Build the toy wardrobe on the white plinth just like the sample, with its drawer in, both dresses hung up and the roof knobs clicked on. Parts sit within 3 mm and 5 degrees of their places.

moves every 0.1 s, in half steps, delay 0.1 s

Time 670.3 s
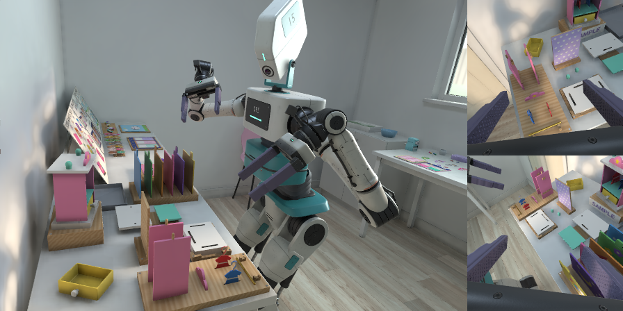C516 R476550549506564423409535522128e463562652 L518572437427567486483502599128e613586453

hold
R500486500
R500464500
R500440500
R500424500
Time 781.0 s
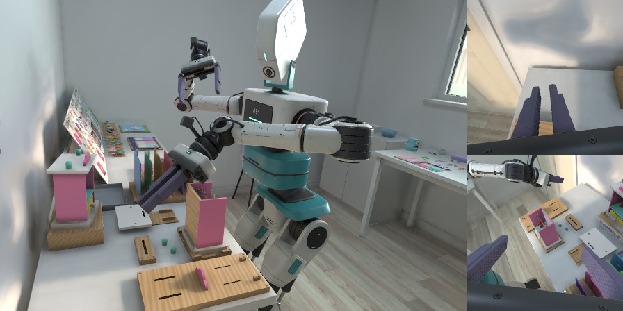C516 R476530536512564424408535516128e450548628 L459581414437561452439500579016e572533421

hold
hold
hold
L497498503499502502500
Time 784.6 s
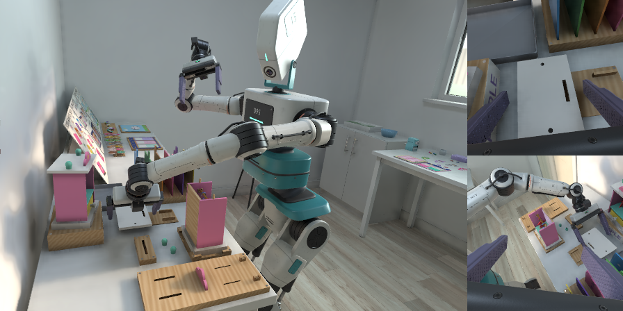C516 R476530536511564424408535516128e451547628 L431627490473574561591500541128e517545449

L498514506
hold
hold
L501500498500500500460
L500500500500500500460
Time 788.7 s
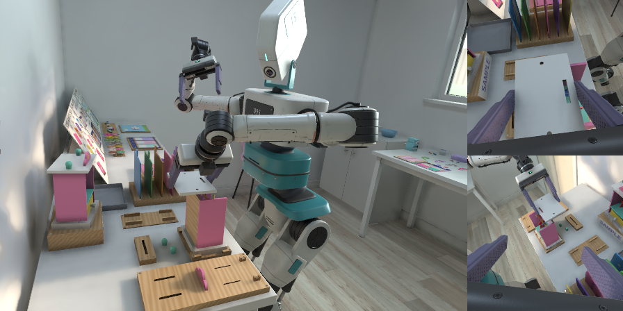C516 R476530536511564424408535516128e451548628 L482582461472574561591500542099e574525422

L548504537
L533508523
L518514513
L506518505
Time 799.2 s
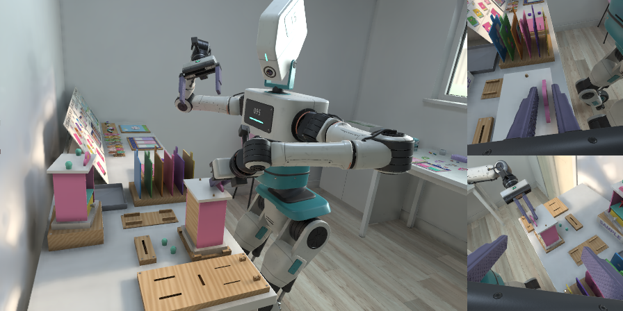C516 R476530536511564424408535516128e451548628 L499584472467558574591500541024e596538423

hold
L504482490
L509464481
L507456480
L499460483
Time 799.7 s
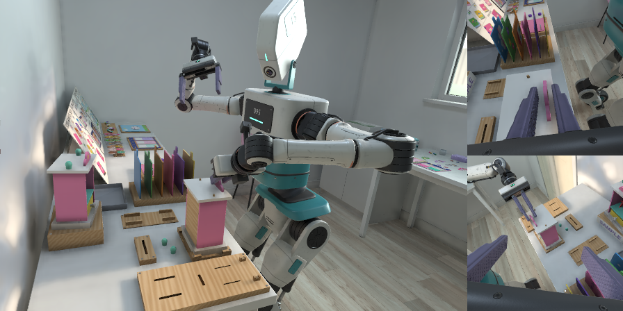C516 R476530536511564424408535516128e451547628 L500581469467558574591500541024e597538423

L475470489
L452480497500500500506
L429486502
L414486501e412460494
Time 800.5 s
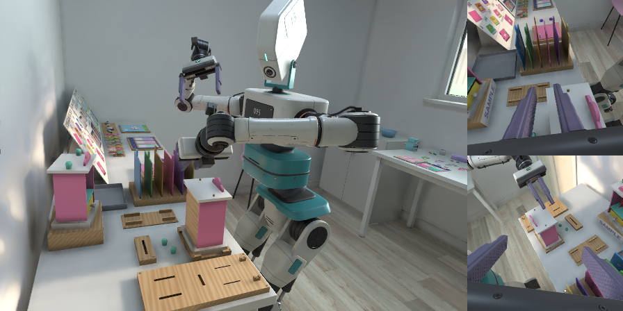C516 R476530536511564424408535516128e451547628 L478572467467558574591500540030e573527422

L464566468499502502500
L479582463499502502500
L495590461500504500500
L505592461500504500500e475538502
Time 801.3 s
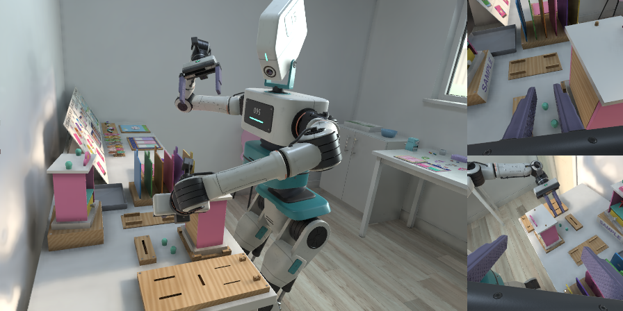C516 R476530536511564424408535516128e451547628 L469603453471558576594500535030e556541423

L517562475
L512540484499502502500
L505520491
hold
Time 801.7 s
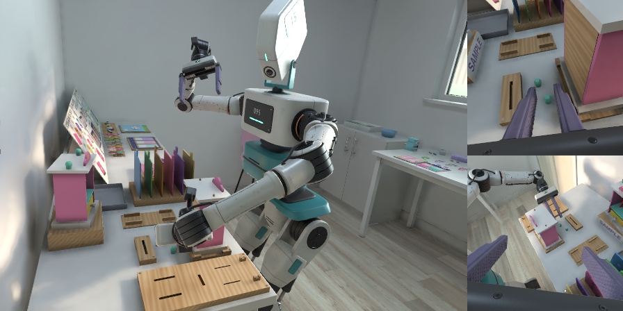C516 R476530536511564424408535516128e451547628 L473619447473558577594500533030e552548424

hold
hold
L496516510
L494534519
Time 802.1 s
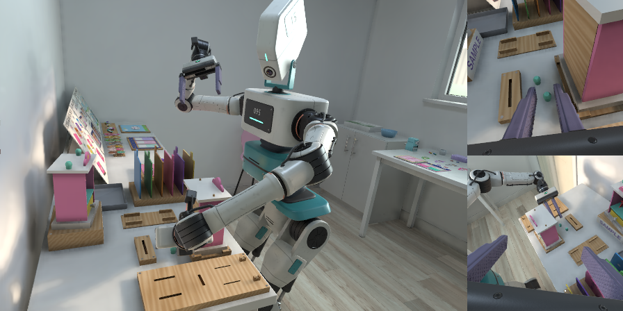C516 R476530536511564424408535516128e451547628 L473620446473559577595500533030e552549424

L493538520500500497500
L494532516
L495526514
L498520511
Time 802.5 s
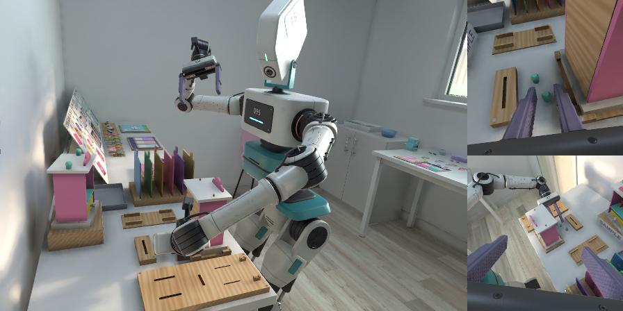C516 R476530536511564424408535516128e451547628 L472627450474559577595499533030e550552426

L498512506
hold
L500500500
hold
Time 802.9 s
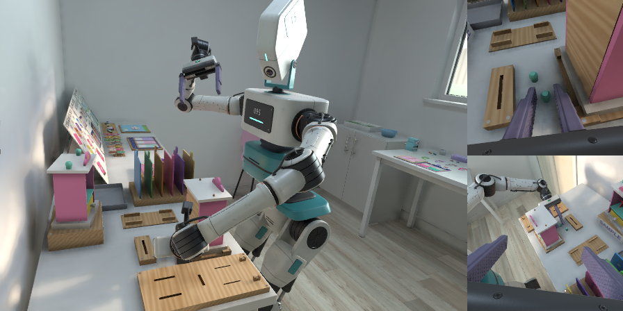C516 R476530536511564424408535516128e451547628 L471630452474559577595499533030e549554426

L500500500500500500470
hold
hold
hold
hold
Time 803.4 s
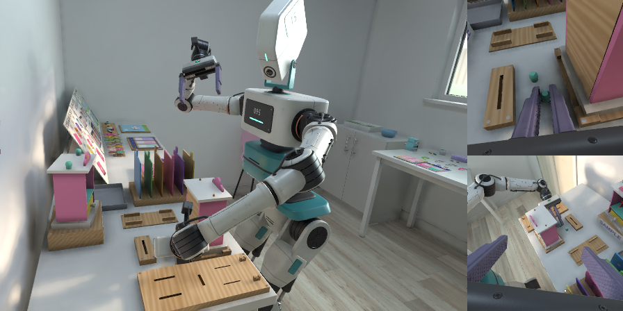C516 R476530536511564424408535516128e451547628 L471630452474559576595499533016e549554426

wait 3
L500482500
L499462502
L496438505
L494418510e519452490
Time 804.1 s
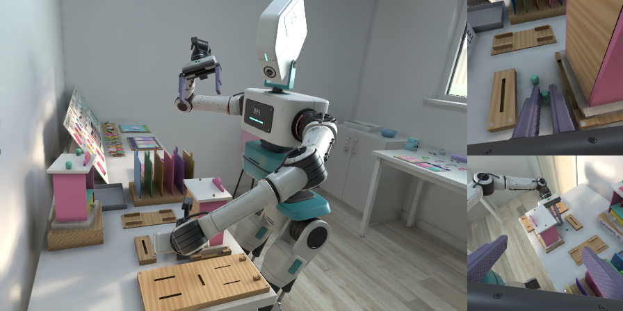C516 R476530536511564424408535516128e451547628 L471626452474559576594499533015e551552425

L492404515500500500500e521444489
L491398519500498500500e522446493
L491398519500494500500e529448494
L492398522503492500500
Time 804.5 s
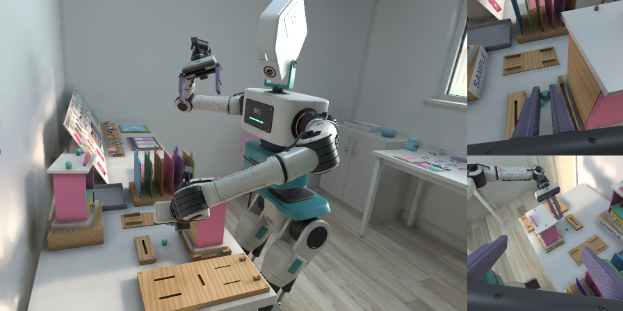C516 R476530536511564424408535516128e451548628 L469606455473560576594500534015e556540423

L495398527503490500500
L499404531500490500500
L505420534500490500500
L514442539502492501500
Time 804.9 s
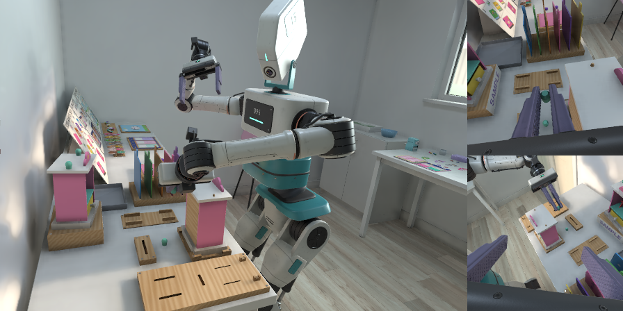C516 R476530536511564424408535516128e451548628 L468584460467560573591500541015e564531422

L526472544502492501500e545486497
L533496547502492501500e548496497
L532506542500494500500e542504497
L526506534500496500500e530502499
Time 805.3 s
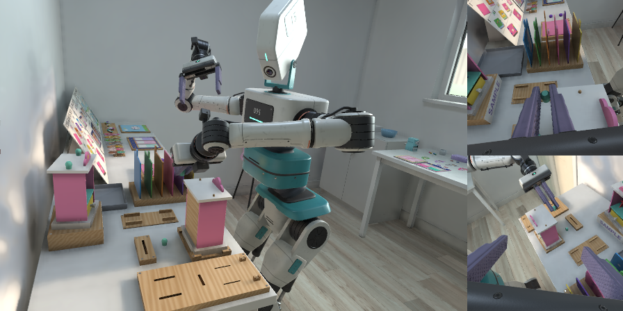C516 R476530536511564424408535516128e451548628 L473577470462559571588500547015e574528422

L515504519e516500500
hold
hold
hold
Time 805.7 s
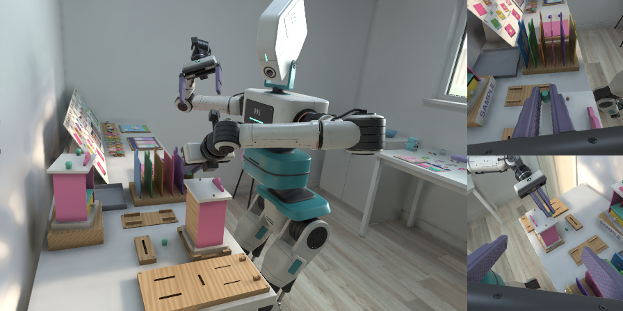C516 R476530536511564424408535516128e451548628 L477578475461559570587500549015e578528421

L511504509
L523508520
L530510526
L532510528501500498500
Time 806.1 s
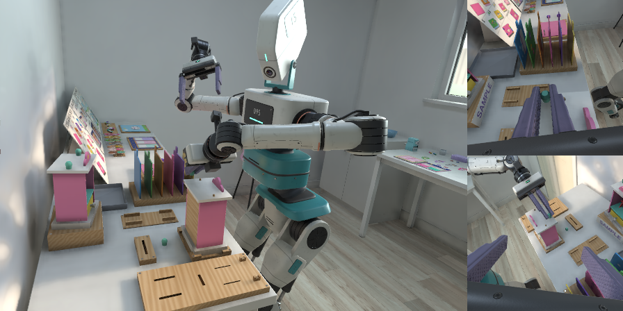C516 R476530536511564424408535516128e451548628 L479578476461559570587500549015e580529421

L523512520
L513514509
L507516504
L502516501
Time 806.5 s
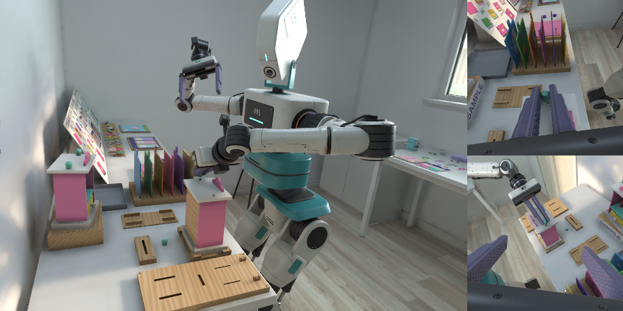C516 R476530536511564424408535516128e451548628 L484581481461559571587499549015e584531421

L500516500
L498514499
L498508499
hold
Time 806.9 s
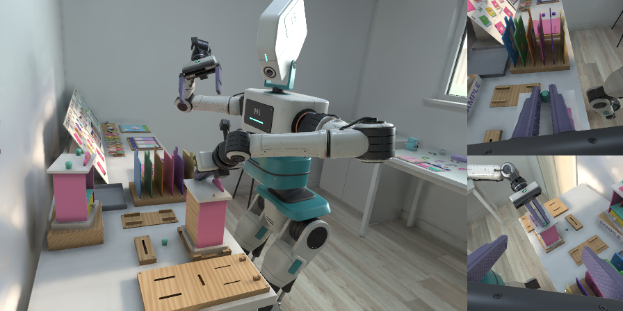C516 R476530536511564424408535516128e451548628 L485584481461559571587499549015e584532421

L498502499
L498500499
L500496500
L500494500
hold
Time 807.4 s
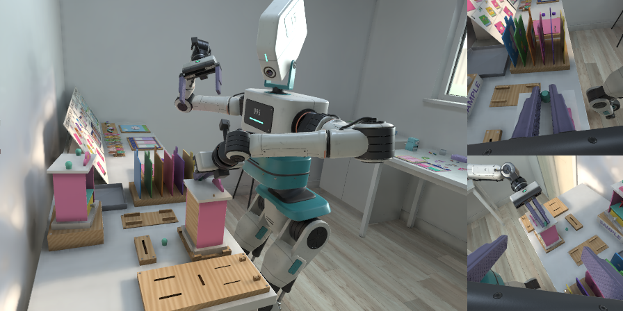C516 R476530536511564424408535516128e451548628 L485584481461559571587499549015e584532421

hold
hold
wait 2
L498498499
hold
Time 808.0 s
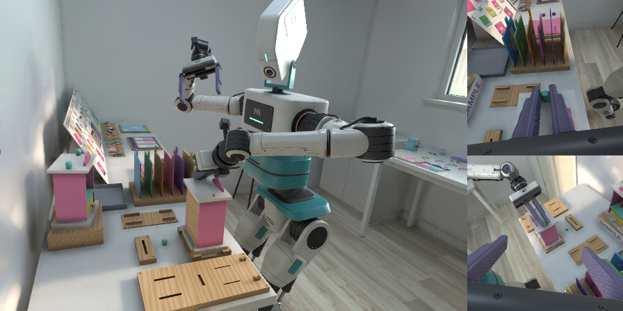C516 R476530536511564424408535516128e451548628 L485584481461559571587499549015e584532421

L500498500
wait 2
L500502500
L500504500500500500516
L500504500
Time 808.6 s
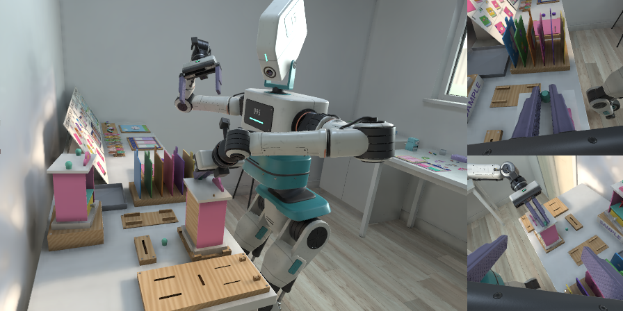C516 R476530536511564424408535516128e451548628 L485583481461559571587499549015e584532421

hold
hold
hold
hold
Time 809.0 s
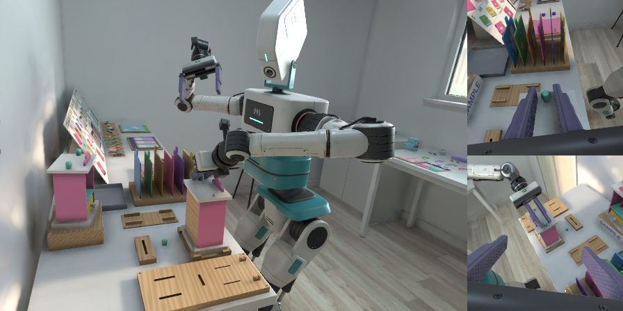C516 R476530536511564424408535516128e451548628 L485584481461559571587499549031e584532421

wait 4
L500502500
hold
hold
hold
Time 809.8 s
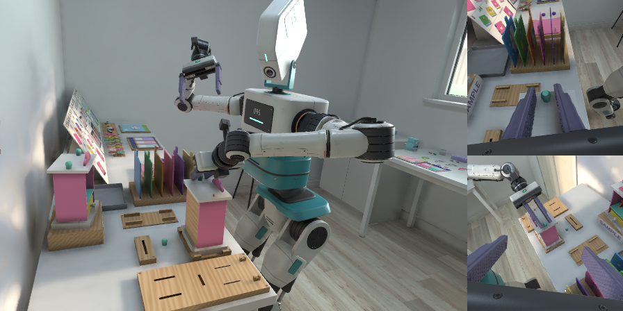C516 R476530536511564424408535516128e451548628 L485584481461559571587499549031e584532421

L508480488
L511462478500500500497
L502460473
L490468470500504500500
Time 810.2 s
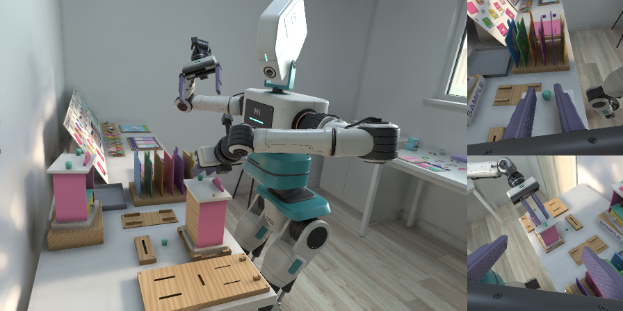C516 R476530536511564424408535516128e451548628 L486580479461559571587499549031e586532421

L465470458500510500500e455474500
L446474450500514500500e424466502
L438488446502514501500
L440506447502514501500
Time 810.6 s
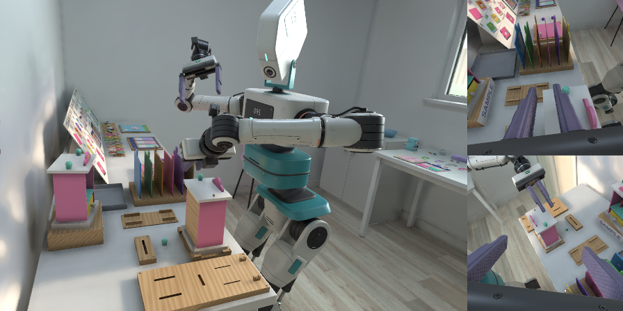C516 R476530536511564424408535516128e451547628 L477573468466559574591499542028e577527422

L447536454500514500500
L455562460500514500500
L468584469500514500500
L477598477499514502500
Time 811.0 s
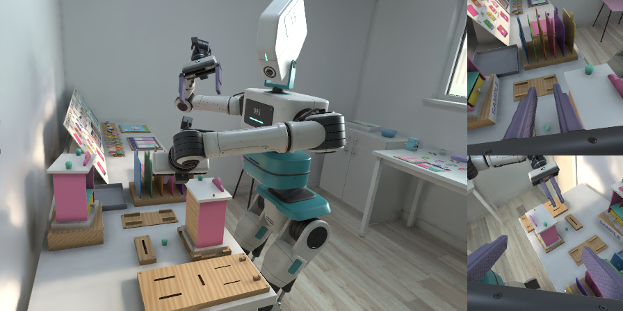C516 R476530536511564424408535516128e451547628 L468580459474558577595499532028e557530424

L486604485500516503500e433550521
L492606491500516500500
L497604495500516500500
L500598497499514502500
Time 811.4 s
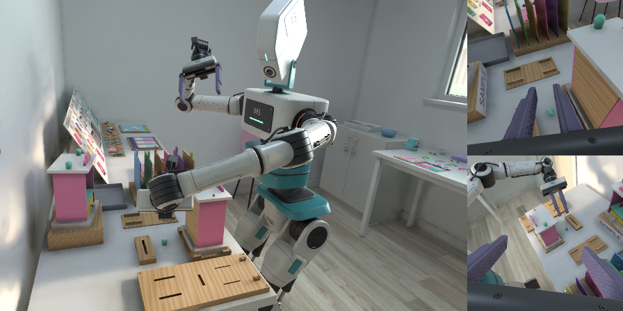C516 R476530536511564424408535516128e451547628 L464602456484557580598499520028e542542429

L500578497499510502500
L500552497500508500500
L498526499
hold
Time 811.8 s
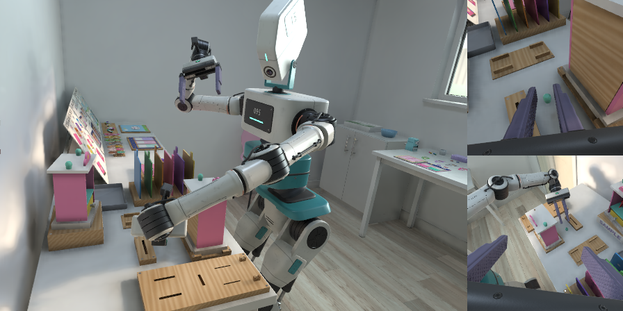C516 R476530536511564424408535516128e451547628 L464620455491557582599500510028e531556437

L500500500
hold
hold
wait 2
L499516510
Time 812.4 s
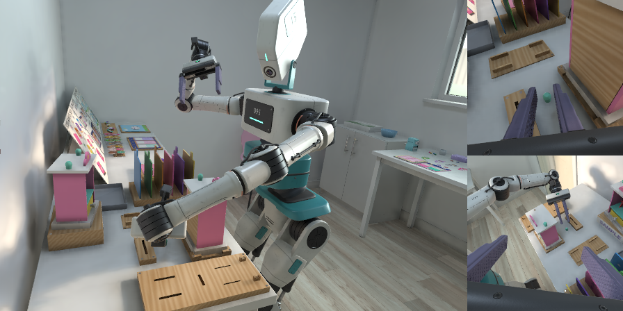C516 R476530536511564424408535516128e451547628 L464620455491557582599500511028e530556437

L498534520
L498538520498500499500
L498532517
L498524514
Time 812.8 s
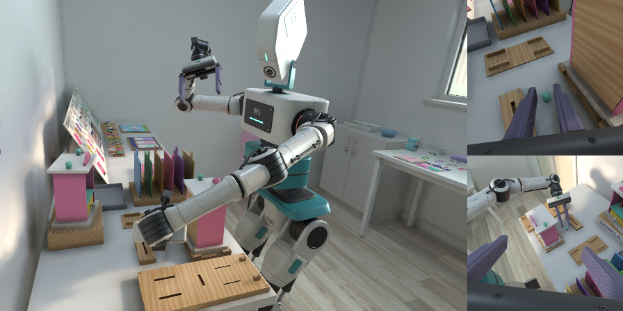C516 R476530536511564424408535516128e451547628 L464626459491557581599500511028e530559438

L498522511
L499514507
hold
hold
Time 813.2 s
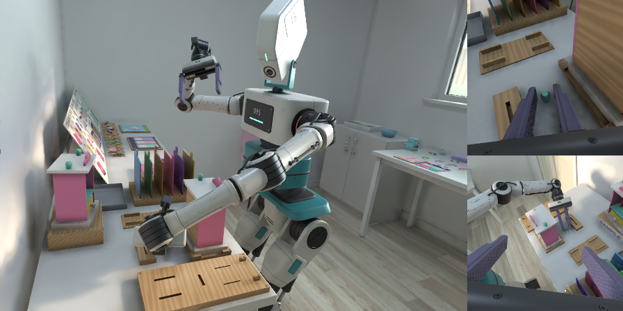C516 R476530536511564424408535516128e451547628 L464630461492557581599499511028e530561439

L501500498499500502471
hold
L498500499500500500500
hold
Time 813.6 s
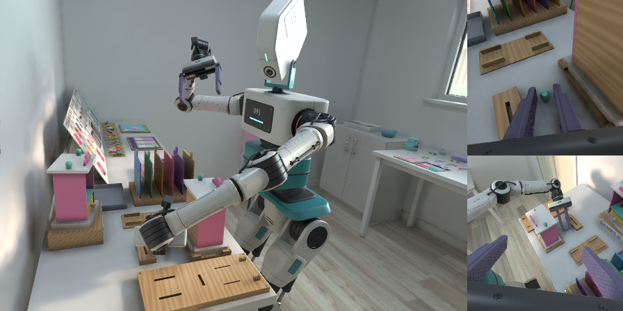C516 R476530536511564424408535516128e451547628 L464630461491558581599500511027e530560438

hold
hold
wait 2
L500482500
L500462497
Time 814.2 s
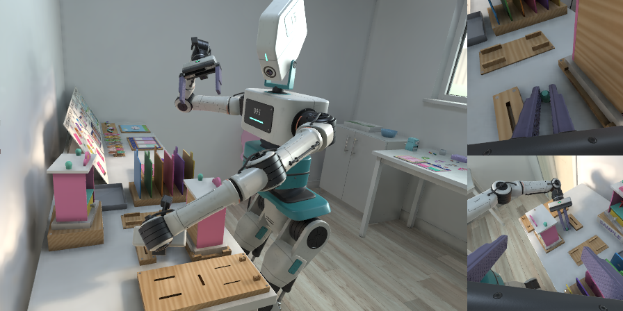C516 R476530536511564424408535516128e451547628 L464630461491558581599500511015e530561439

L501440487
L502422480e510450482
L502410473
L508404470500498500500
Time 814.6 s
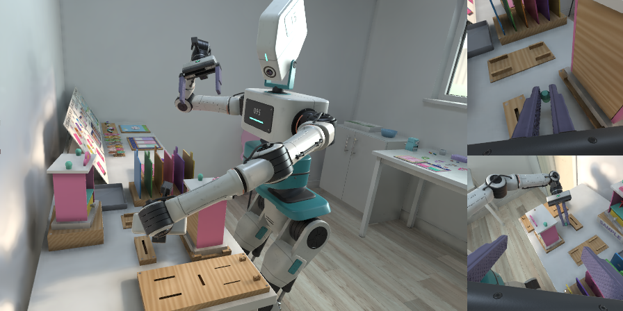C516 R476530536511564424408535516128e451547628 L464618459491558581599500511015e533552435

L514402469500494500500
L521402470501488498500
L532406475501484498500
L541410480502480501500e595444464
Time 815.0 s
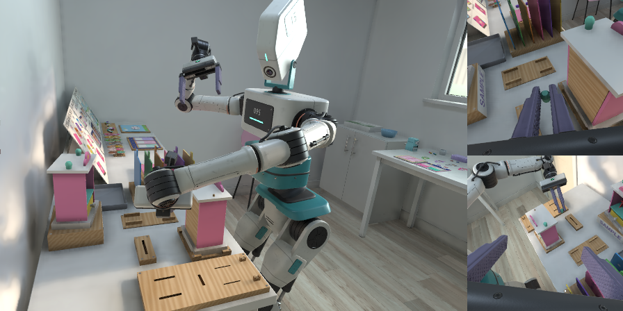C516 R476530536511564424408535516128e451548628 L466597452487558580599500516015e541540429

L553418485502480501500
L566428491501480498500
L577446501501480498500
L583464509502480501500
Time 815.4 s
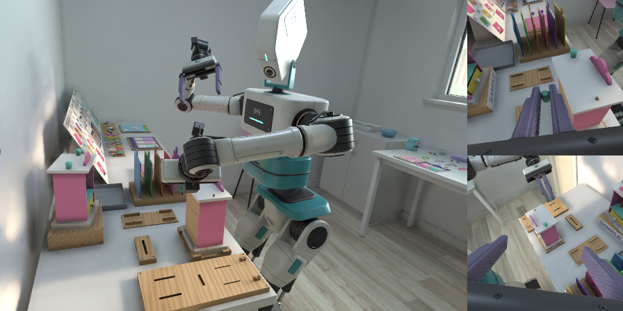C516 R476530536511564424408535516128e451548628 L478579448474558577595500532015e565530422

L576490516502482501500
L564512521501486498500
L541526520501490498500
L521528516501492498500
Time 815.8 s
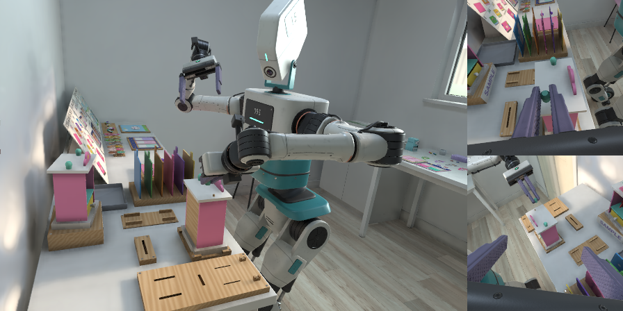C516 R476530536511564424408535516128e451548628 L494575452463558573589500545015e592535422

L509520511
hold
hold
hold
